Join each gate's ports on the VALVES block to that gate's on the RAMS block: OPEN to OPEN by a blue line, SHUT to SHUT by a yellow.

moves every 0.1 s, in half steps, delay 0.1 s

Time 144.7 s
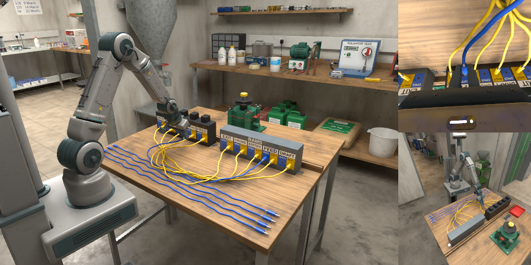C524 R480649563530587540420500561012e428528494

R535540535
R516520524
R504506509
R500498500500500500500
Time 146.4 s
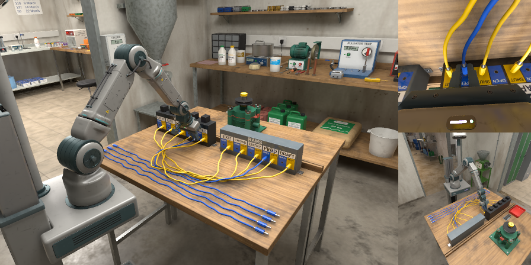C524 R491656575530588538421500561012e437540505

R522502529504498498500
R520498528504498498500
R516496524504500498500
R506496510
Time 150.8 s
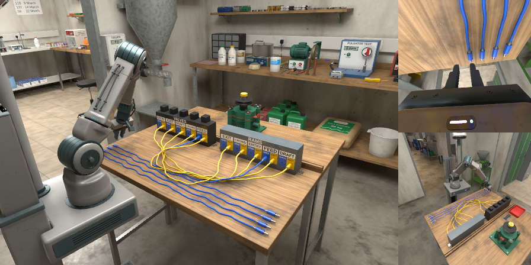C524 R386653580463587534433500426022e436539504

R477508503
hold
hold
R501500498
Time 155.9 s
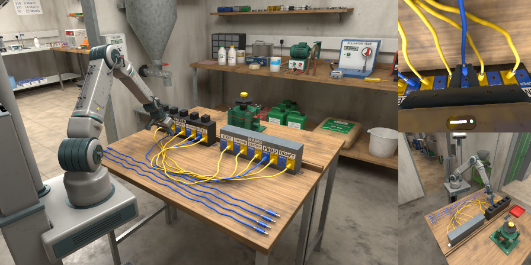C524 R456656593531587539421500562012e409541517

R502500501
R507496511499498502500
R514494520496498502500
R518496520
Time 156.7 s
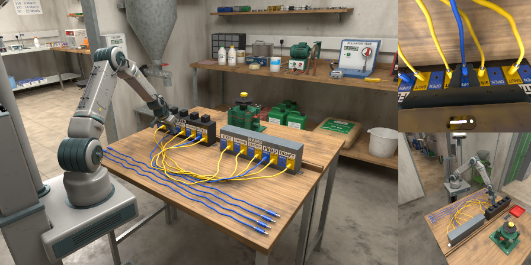C524 R460656597529588538421500561012e413543518

R515500518503500499500
R518500525
R520502528504498498500
R519498527503498499500
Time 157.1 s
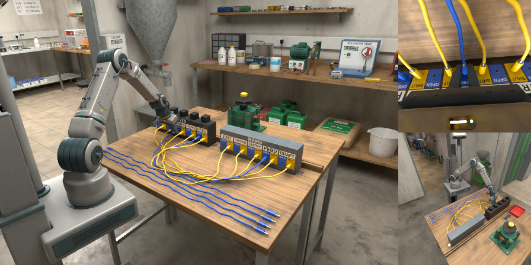C524 R462656600529588537421500562012e415545520

R512498519502500501500
R506496510
R501496503506498497500
R499496502
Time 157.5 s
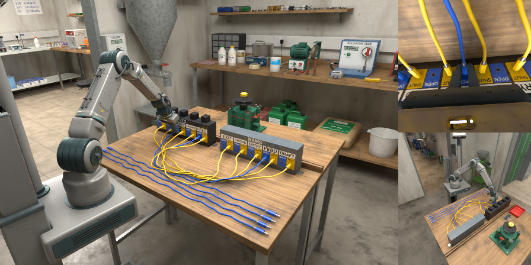C524 R463656601528589536421500562012e417546520

R499496502
hold
hold
R498496499
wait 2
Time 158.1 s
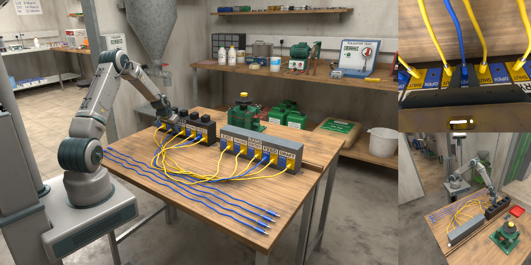C524 R463656601529588538421500561012e416546520

R497496498500500500510
hold
hold
R501500498
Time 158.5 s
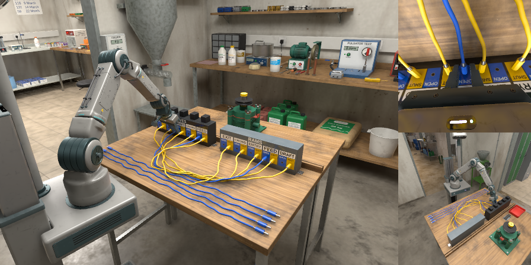C524 R462656601529588538421500561022e416545520

R499498497
R490478485501500498500
R484458468502502497500
R490446446502506497500
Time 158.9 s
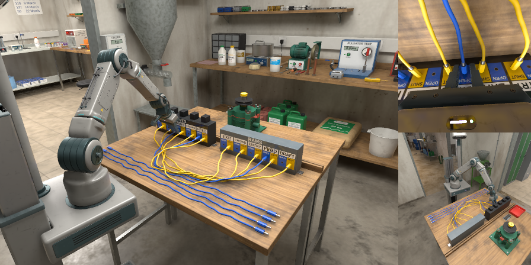C524 R462654600529588538421500561022e415544518

R508448428501512498500
R532460414502518501500
R550472407500522500500
R560480406500522500500
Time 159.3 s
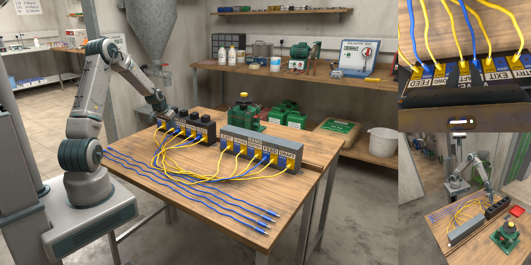C524 R463644586533587537426500567022e410533508

R560482406500522500500
R561484404500524500500
R560488406498526499500
R560490406497528501500
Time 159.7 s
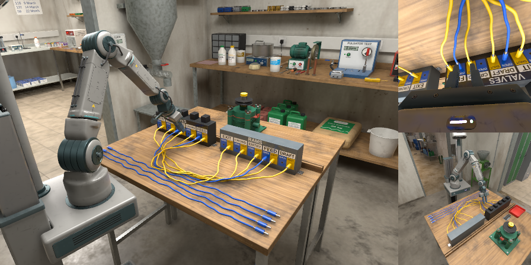C524 R475640566539586532438499578022e412527500

R561492404499530502500
R564492403500532500500
R561494404500532500500
R560496406498532499500
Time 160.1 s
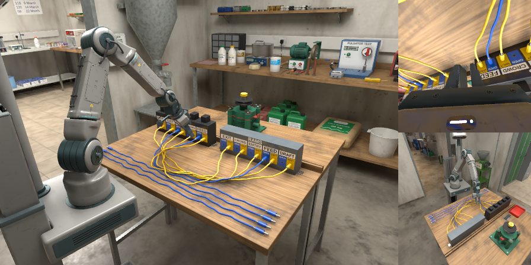C524 R488638547544587523455499590022e414524495

R561498404498534499500
R561498404500536500500
R561500404500536500500
R561500404500536500500
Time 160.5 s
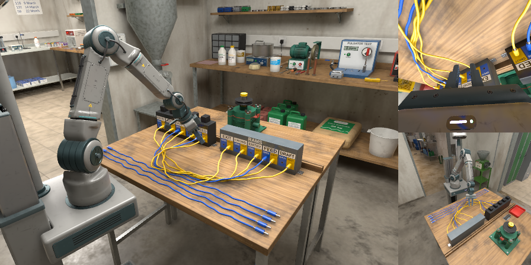C524 R501637527549587511478500598022e417524493

R561500404498534499500
R561500404498536499500
R561500404500536500500
R562502407500534500500
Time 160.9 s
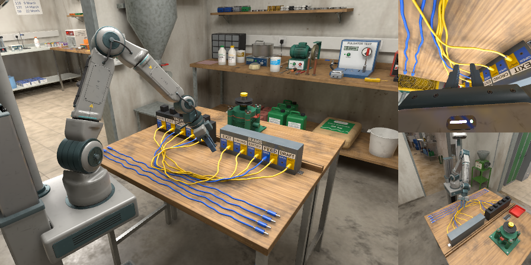C524 R513638507550587498503500600022e423525492

R560504406500534500500
R560508406500532500500
R560510406500530500500
R560516406498528499500
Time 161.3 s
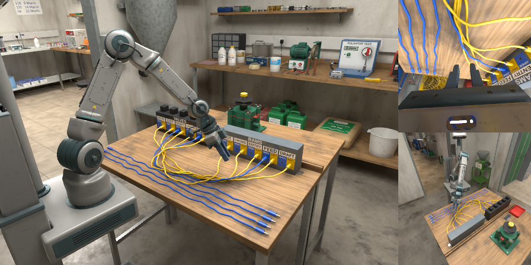C524 R526638487548587487527500596022e432528491

R559520407498526499500
R558522409500524500500
R558526409500524500500
R557530411500522500500
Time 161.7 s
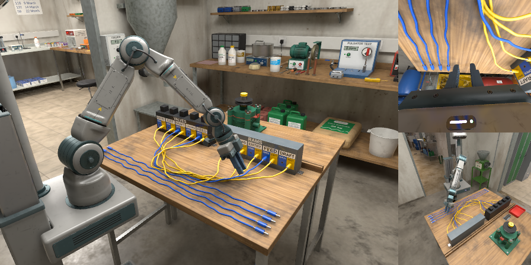C524 R539642468544587478545500589022e446534489

R555534414500520500500
R556536412500516500500
R554540416498514499500
R546536430498512499500
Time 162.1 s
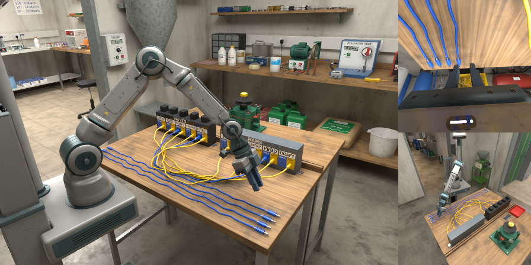C524 R550649450540587472557500582022e460542483

R533528448501508498500
R517514471501504498500
hold
hold
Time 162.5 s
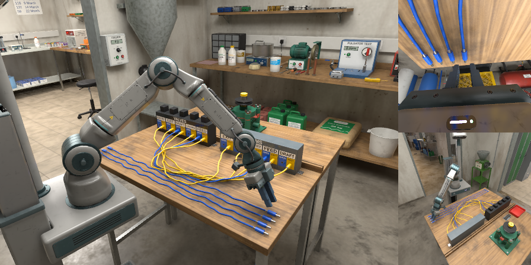C524 R558655438539587469563500578022e469549478

hold
hold
hold
R501518503
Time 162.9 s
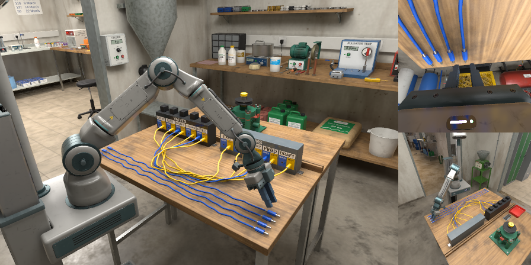C524 R558655438539587469562500578022e469549478

R501538503
R500548500500498500500
R500544500
R500530500
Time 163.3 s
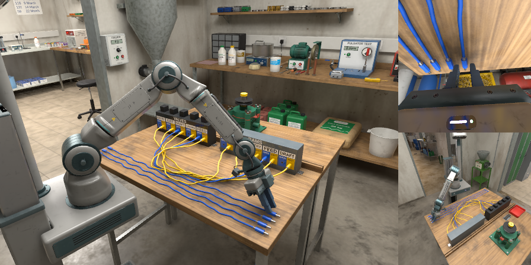C524 R558662438539587469562500579022e471553479

R500520500
R500508500
hold
hold
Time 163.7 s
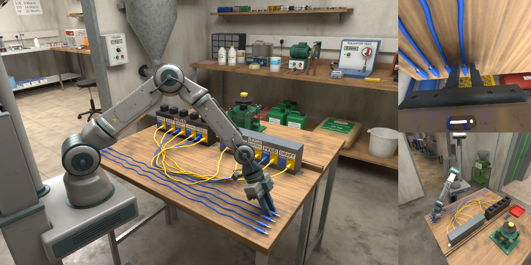C524 R558666438540586469562500579022e473555479

R498504499500500500478
hold
hold
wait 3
R499476506502492501500
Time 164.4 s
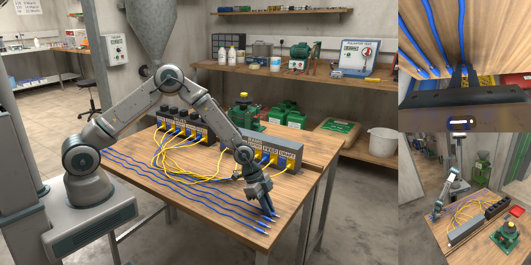C524 R557665438540586469562500579012e473555479

R496448511502482501500
R495430516500472500500
R496438523500464500500
R502458529500462500500
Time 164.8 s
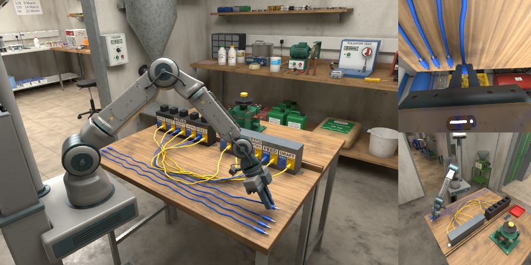C524 R557657440543586474553500585012e469547474

R506474529500460500500
R508484530502460501500
R508484530502460501500
R508484530500460500500
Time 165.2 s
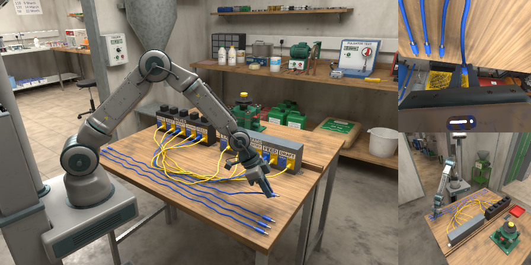C524 R558651446548587486527500596012e465540463

R509484533500460500500
R509486533500462500500
R507486532502462501500
R509488536502460501500
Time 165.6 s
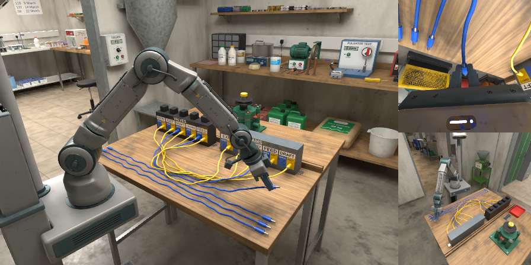C524 R559647452550587500499501600012e464537452

R510490538503460499500
R512496542501460498500
R512500547500460500500
R516504551500460500500
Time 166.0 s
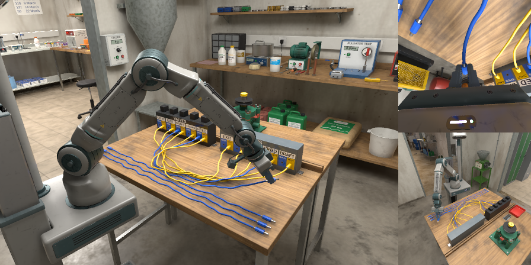C524 R561645460548587514472500596012e465539440

R516506556502460501500
R518510560502460501500
R520514565500462500500
R520518568501462498500
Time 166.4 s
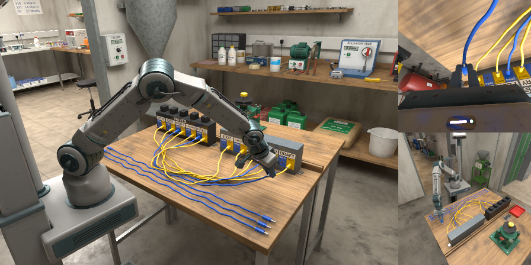C524 R565647471541587527446500584012e471546434

R520520572501462498500
R529524573500466500500
R537530575500474500500
R539532565500486500500
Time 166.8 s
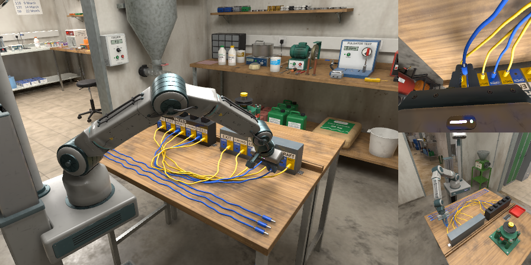C524 R569651485533587537426500567012e479557435

R534526548501494498500
R520514526
R508506510
hold
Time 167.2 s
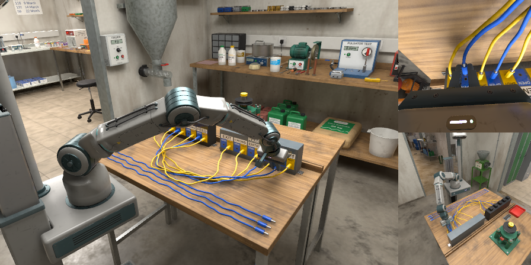C524 R576656496531587539421500562012e485567441

hold
hold
hold
R508498510499498502500
R517498519496498502500
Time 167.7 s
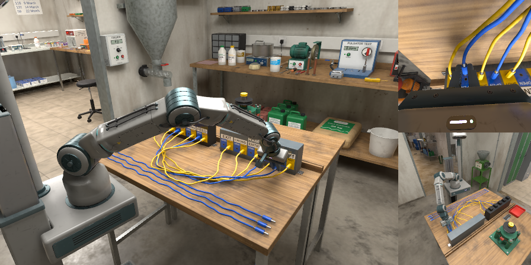C524 R576656496531587539422500562012e485567441

R517500522
R513500517
R512500514
R512500514
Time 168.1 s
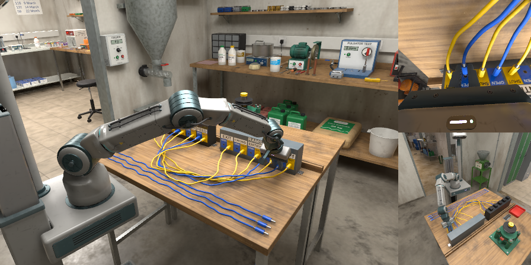C524 R580656500530588538421500561012e487570446

R513500517
R515500518501500498500
R521502527504500498500
R525502529
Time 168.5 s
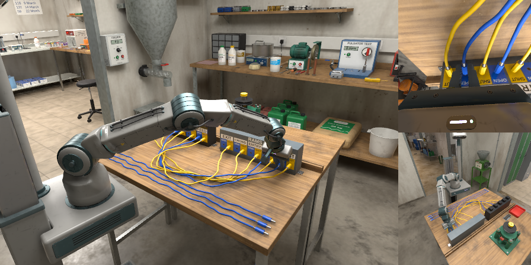C524 R582656502529588538421500561012e488573449

R525502529501500498500
R519502523
R507502509
R500502500
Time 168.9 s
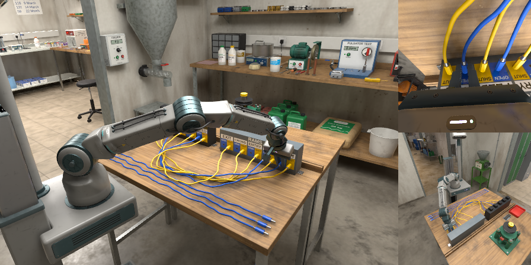C524 R583656504528588537421499561012e489577452

R498500499
R498500499
hold
R500500500
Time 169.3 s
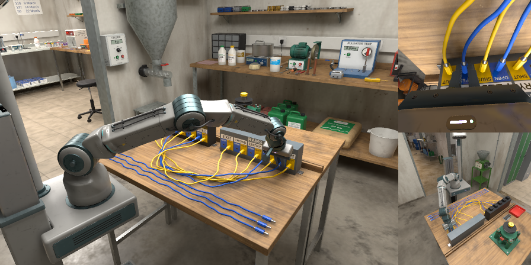C524 R583656504530588538421500561012e489575451

hold
hold
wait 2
R499500497
R498500499
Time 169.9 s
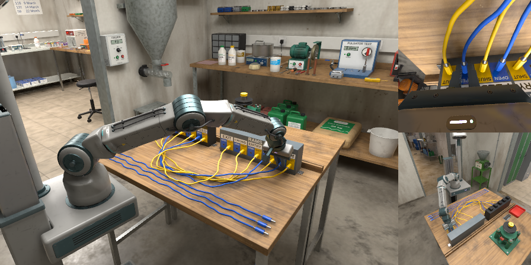C524 R583656504530587538421500561012e489575450

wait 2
R501502503
R504502505
R508502510501500498500
R512502512
R512502512500500500500
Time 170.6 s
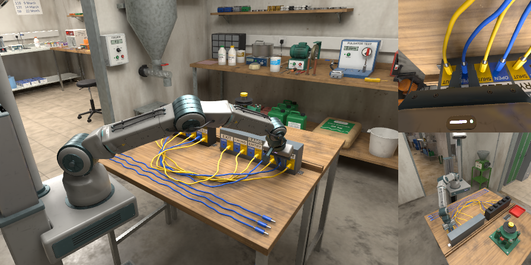C524 R583656504529588538421500561012e489576451

R511502509
R508502507
R503502502
R502500501
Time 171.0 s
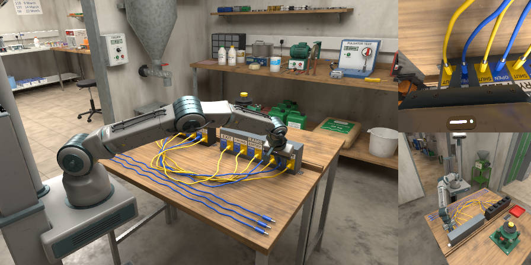C524 R583656504528588538421499561012e489576451

hold
hold
R501500498
R498500496
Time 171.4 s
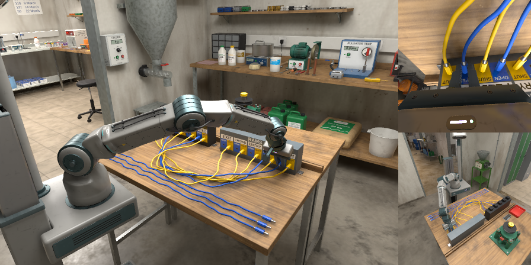C524 R583656504529588538421500561012e489575451

R496500495
hold
hold
R496500495499500502510
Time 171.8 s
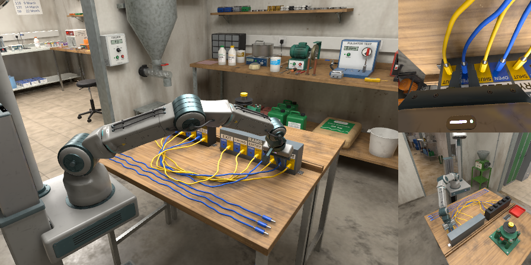C524 R583656504530587539421500561012e489575450

hold
hold
hold
R500496500
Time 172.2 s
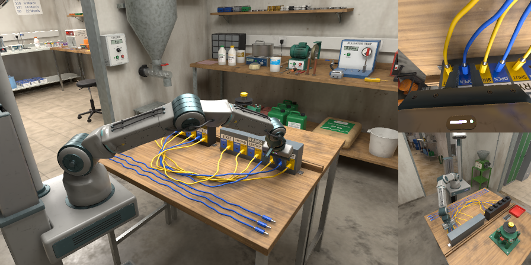C524 R582656503530588538421500562022e489574450

R488478488501500498500
R478458471501504498500
R468446451501512498500
R466450443501522498500
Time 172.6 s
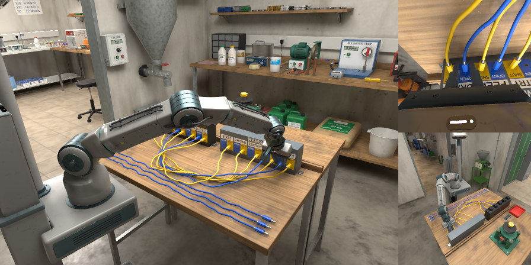C524 R581652501531587538422500562022e486569447

R471466443500532500500
R477480445500538500500
R480490447500538500500
R480490447500538500500
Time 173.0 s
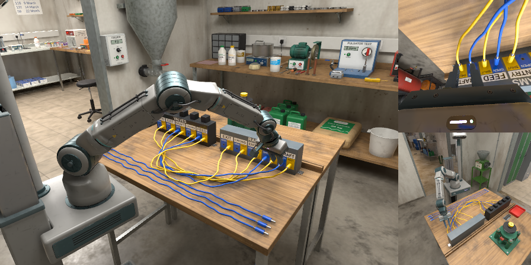C524 R575644489539587532436500577022e478554443

R480488447499538502500
R479488448499540502500
R479490448500540500500
R479490448500538500500
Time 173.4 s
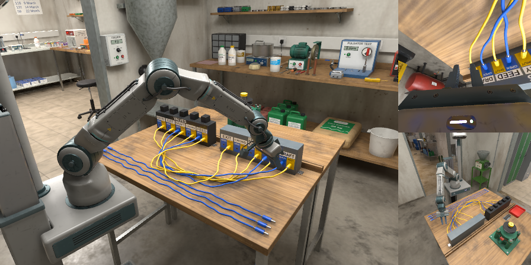C524 R571642479545587520460500591022e471545447

R480492447500538500500
R480496444497540501500
R478502443497540501500
R477506445500538500500
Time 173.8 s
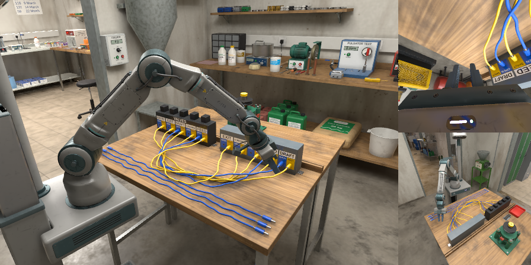C524 R566641467549587507486500599022e466539453

R478510443500538500500
R479514441499540502500
R478516443497540501500
R475522439498540499500
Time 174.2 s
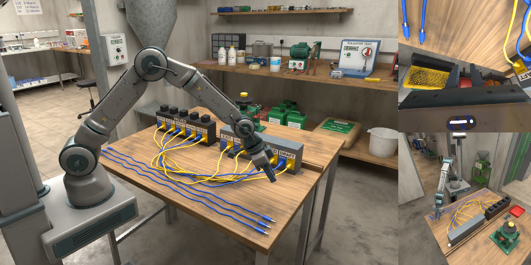C524 R562642456549587493514500599022e463537460

R477526437500538500500
R477532437500538500500
R477536437499538502500
R475536439500538500500
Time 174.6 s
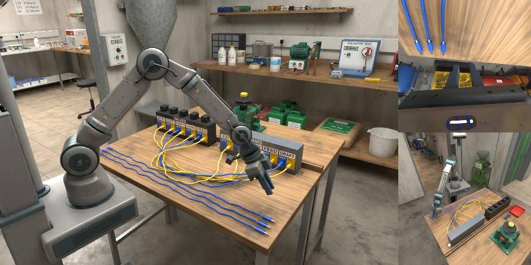C524 R557648443546587480541500591022e464539467

R478532447500532500500
R483526458498526499500
R492514479
R497506494499504502500
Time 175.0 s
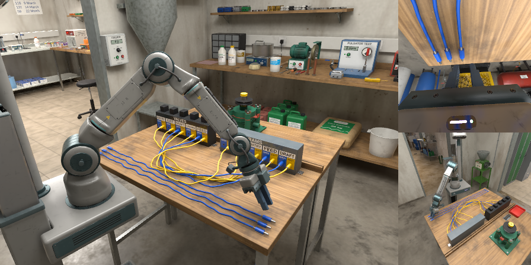C524 R553654432540587470561500580022e467544471

hold
R500500500500500500500
hold
hold
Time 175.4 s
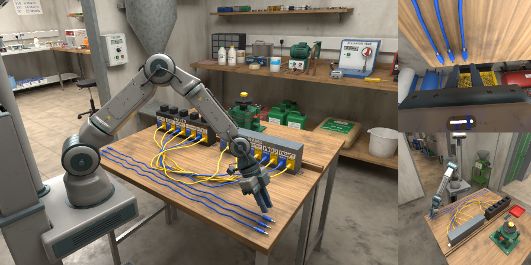C524 R552655431539587469562500578022e468545472

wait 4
R502500501
hold
hold
hold
